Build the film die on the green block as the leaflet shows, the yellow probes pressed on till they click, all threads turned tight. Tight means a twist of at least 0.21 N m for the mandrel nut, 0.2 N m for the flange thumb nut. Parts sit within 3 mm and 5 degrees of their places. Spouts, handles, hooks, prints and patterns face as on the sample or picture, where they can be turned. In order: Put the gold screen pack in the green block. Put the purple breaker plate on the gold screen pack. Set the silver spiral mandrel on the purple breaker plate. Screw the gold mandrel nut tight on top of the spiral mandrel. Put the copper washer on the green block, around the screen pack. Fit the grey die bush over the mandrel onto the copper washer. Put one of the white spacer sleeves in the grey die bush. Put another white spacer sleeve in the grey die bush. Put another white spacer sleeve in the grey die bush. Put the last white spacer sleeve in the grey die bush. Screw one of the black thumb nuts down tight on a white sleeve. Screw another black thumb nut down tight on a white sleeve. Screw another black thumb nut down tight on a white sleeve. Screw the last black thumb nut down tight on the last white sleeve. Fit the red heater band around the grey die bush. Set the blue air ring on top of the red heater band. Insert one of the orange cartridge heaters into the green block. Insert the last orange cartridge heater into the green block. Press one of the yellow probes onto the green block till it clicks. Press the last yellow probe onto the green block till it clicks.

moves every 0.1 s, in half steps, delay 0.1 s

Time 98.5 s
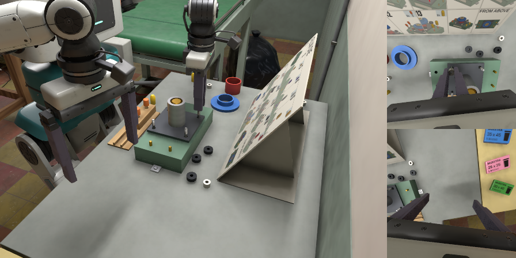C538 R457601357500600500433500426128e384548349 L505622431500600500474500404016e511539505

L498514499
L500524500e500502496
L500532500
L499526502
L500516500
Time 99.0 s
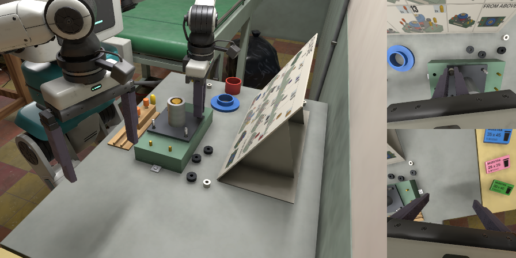C538 R457601357500600500433500426128e384548349 L505628431500600500474500404016e512541504

L502508501
hold
L500500500
hold
L500500500500500500512
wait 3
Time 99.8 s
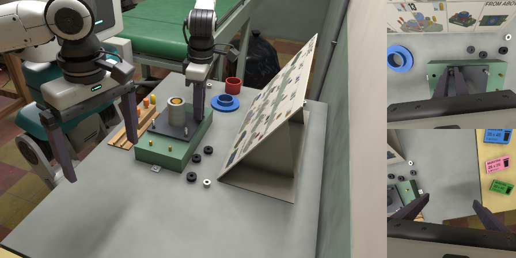C538 R457601357500600500433500426128e384548349 L505629431500600500474500404019e512541504

hold
hold
L500496500
L500476500
L501452503
L503434514
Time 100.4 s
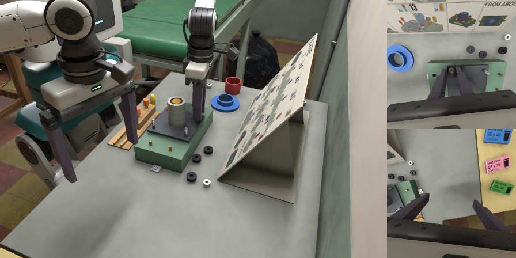C538 R457601357500600500433500426128e384548349 L505625432500600500474500404028e511539505

L504434531
L511464561
L517498586
L520520600
L518526603
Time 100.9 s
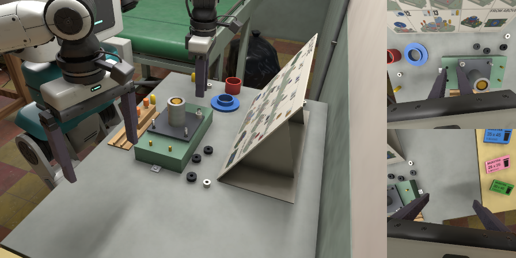C538 R457601357500600500433500426128e384548349 L508616447500600499474499404028e513537524

L518528603e498516598
L519528602
L521528603
L520528604
L518528603
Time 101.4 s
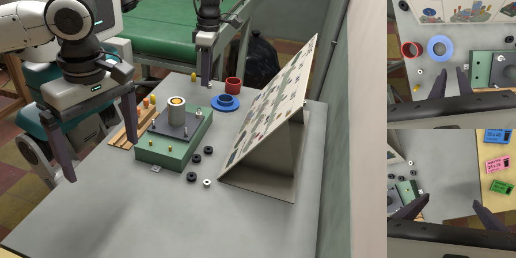C538 R457601357501600500433500426128e384548349 L514624478500600499474499404028e510545552

L517528602
L518536596
L516544583
L511548554
L506544525e492530516
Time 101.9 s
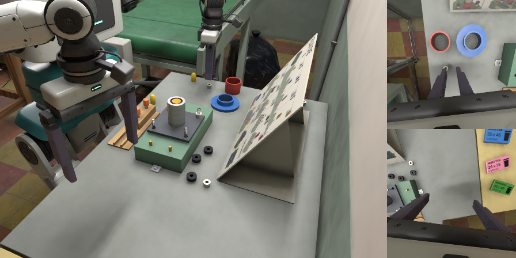C538 R457601357501600500433500426128e384548349 L518634500500600499474499404028e501559574

L502526508
hold
hold
hold
hold
L499516497
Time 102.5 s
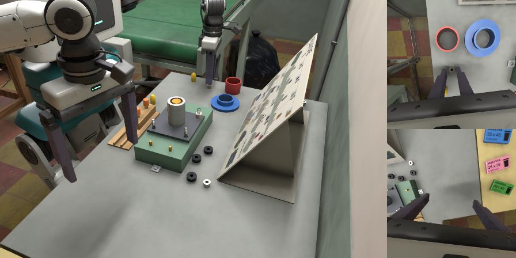C538 R457601357500600500433500426128e384548349 L518638501500600500474500404028e501561574

L498530496
L498530499
L500520500
L500512500
L500504500
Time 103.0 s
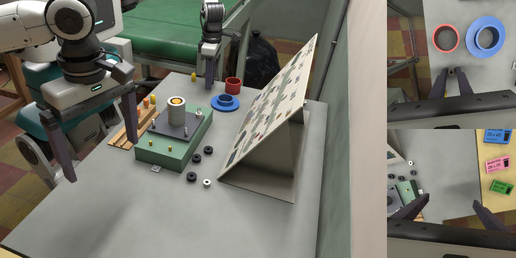C538 R457601357500600500433500426128e384548349 L518644501500600500474500404028e502562573

hold
hold
L500500500500500500472
hold
hold
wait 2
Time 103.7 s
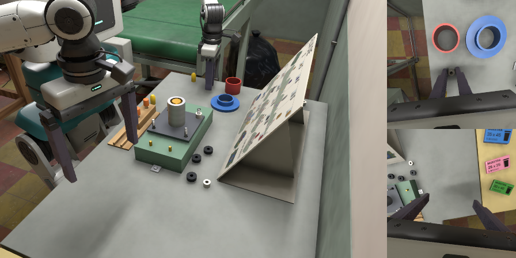C538 R457601357500600500433500426128e384548349 L518644501500600500474500404016e502562573

hold
L498488499
L498466496
L490448482
L478438460
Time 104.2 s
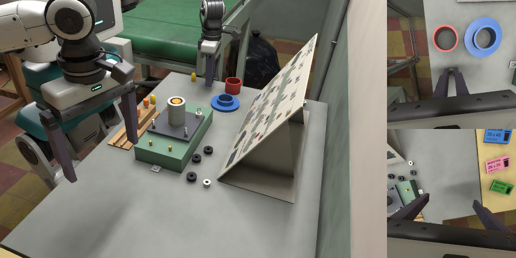C538 R457601357500600500433500426128e384548349 L517638499500600500474500404016e502560573

L464442440
L457456426
L452468418
L451472416
L451472416
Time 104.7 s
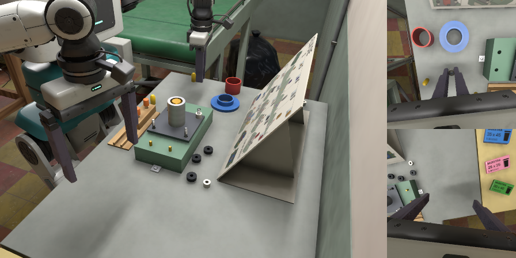C538 R457601357500600500433500426128e384548349 L506626480500600501474501404016e511549554

L451472416e518458407
L452472414e510456405
L451470416
L451470416
L451472416
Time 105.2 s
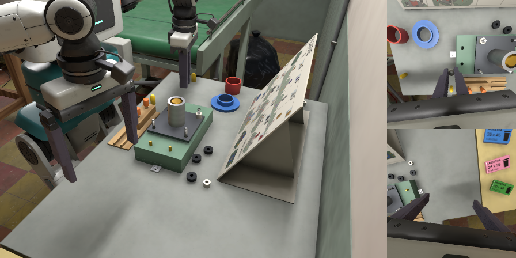C538 R457601357500600500433500426128e384548349 L492618457500600501474501404016e513539527

L454480422
L460492432
L472510450
L485528472
L495530490
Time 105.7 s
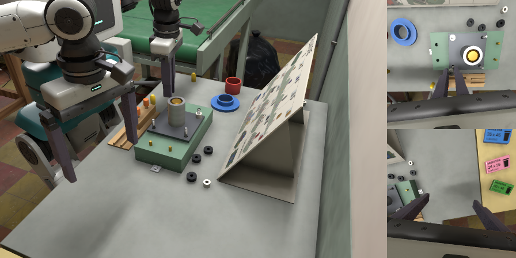C538 R457601357500600500433500426128e384548349 L483618441500600501474501404016e511537509

hold
hold
hold
L502502501
L502506501
L502508501
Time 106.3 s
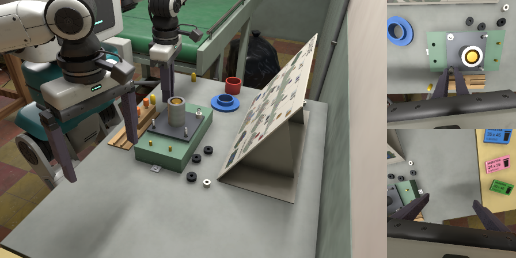C538 R457601357500600500433500426128e384548349 L483621441500600500474500404016e512538509

L500508500
L500512500
L500516500
L500524500
L500530500
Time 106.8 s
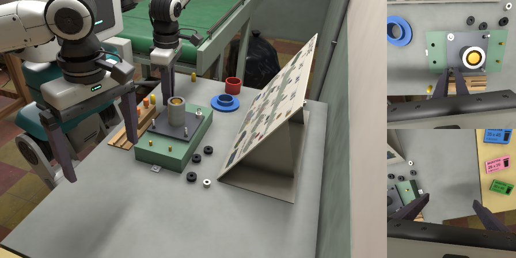C538 R457601357500600500433500426128e384548349 L483624441500600500474500404016e512540508

L500526500e500504493
L500518500
L500508500
hold
hold
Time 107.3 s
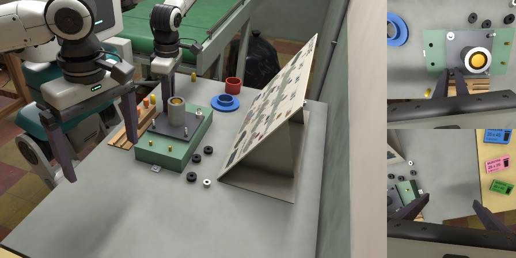C538 R457601357500600500433500426128e384548349 L483629441500600500474500404016e512541507

L500500500500500500512
hold
hold
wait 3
L500486500
L500464500
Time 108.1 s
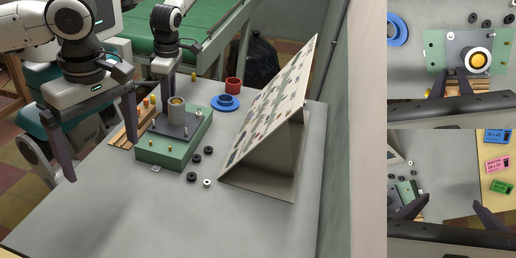C538 R457601357500600500433500426128e384548349 L483628441500600500474500404028e512541507

L507440504501502498500
L521422511500504496500
L544430525497508493500
L571456542496514488500
L590478552495518485500
